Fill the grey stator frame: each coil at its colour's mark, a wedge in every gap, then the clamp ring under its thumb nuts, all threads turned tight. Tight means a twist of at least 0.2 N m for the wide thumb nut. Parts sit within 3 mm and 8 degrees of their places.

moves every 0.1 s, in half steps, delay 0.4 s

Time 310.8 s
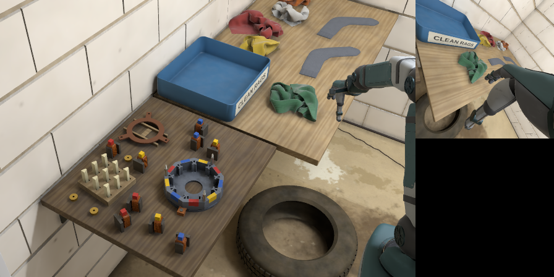C543 R621752567499600500495500600096t515488623i521606624m504606625e631651464

hold
R500498500
R500490500e500490500
R500478500e500478500
R500468500e500468500
R500462500e500462500
R500454500e501456498
R500448500e501454496
R501452498e501456498
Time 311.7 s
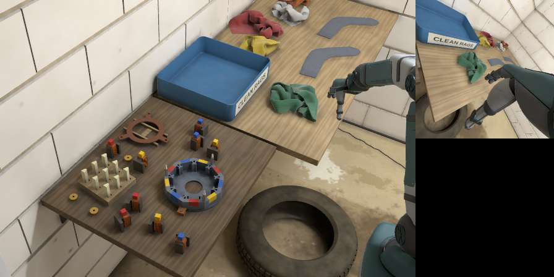C543 R621749567499600500495500600096t515488623i521606624m504606625e631649464

R500454500e501456498
R500456500e500456500
R500456500e500456500
R500460500e499458502
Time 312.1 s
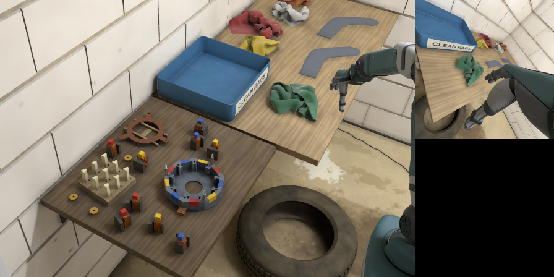C543 R621740567499600500495500600096t515488623i521606624m504606625e631640463

R500458500e500458500
R500460500e500458500
R500458500e500458500
R500456500e500458500
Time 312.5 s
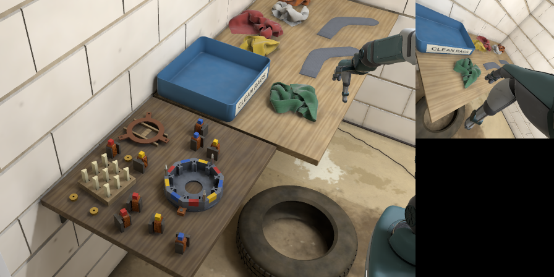C543 R621730567499600500495500600096t515488623i521606624m504606625e631631463

R500458500e500458500
R500458500e500458500
R500458500e500458500
R500458500e500458500
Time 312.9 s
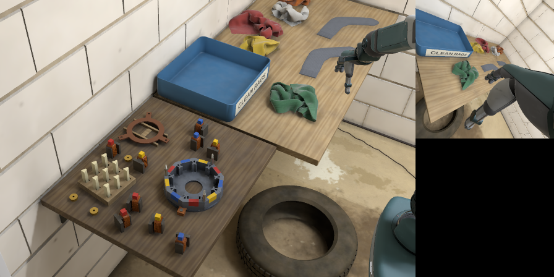C543 R621721567499600500495500600096t515488623i521606624m504606625e631622463

R500458500e500458500
R500458500e500458500
R500458500e500458500
R500460500e500458500
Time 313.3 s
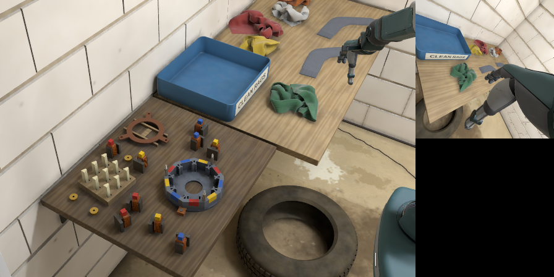C543 R621712567499600500496500600096t515488623i521606624m504606625e631613463

R500460500e500458500
R500462500e499458502
R500468500e499460504
R500478500e499470504
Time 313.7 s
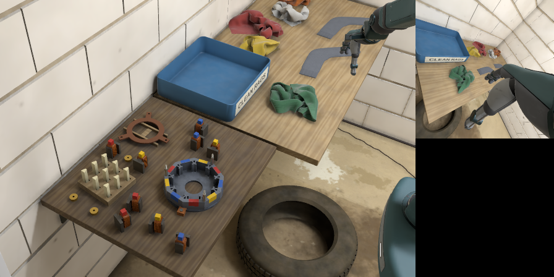C543 R621703567499600500496500600096t515488623i521606624m504606625e631604463

R500490500
hold
hold
hold
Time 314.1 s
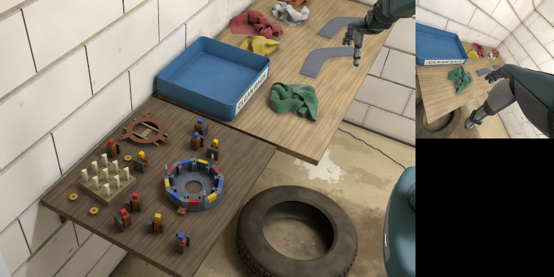C543 R621695567499600500496500600096t515488623i521606624m504606625e631595464

hold
hold
B504500495
B514500484
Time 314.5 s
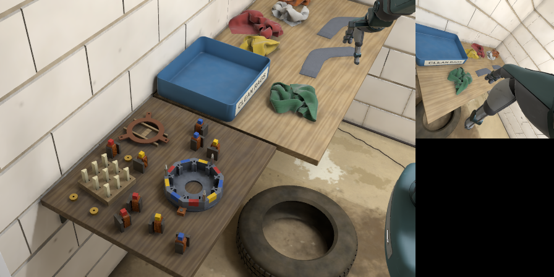C543 R621694567499600500496500600096t515488623i521606624m504606625e631594464

B528499469
R495500503 B540498454
R495502503 B550497443
B558497435
